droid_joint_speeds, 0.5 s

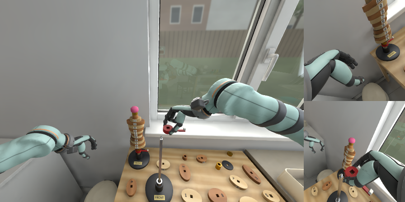R joints 85 61 -44 117 111 -77 87, 447 -36 387, -21 48 -86, 92 40 0, 18, tips 13 18 104, 12 60 105, 5 38 53. L joints 29 85 -16 126 89 -74 75, 461 300 224, 0 -21 -98, -100 -1 0, 34, tips 13 -16 104, 18 -63 105, 4 -63 105. Torso joints 233. Base. Head 3 18. Camera 162 6 629, 90 5 -43, 5 -100 -1

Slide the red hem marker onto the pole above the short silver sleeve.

[0.05, -0.08, -0.06, 0.09, -0.15, 0.02, 0.16, 0.96, -0.003, 0.001, 0.000, 0.000, 0.000, 0.000, 0.000, 0.000, 0.000, 0.00, 0.00, 0.00, 0.00, 0.00, 0.00, 0.00, 0.58, 0.000, 0.000, 0.000, 0.000, 0.000, 0.000, 0.000, 0.000, 0.000, 0.000, 0.000, 0.000, 0.000, 0.00, 0.00]
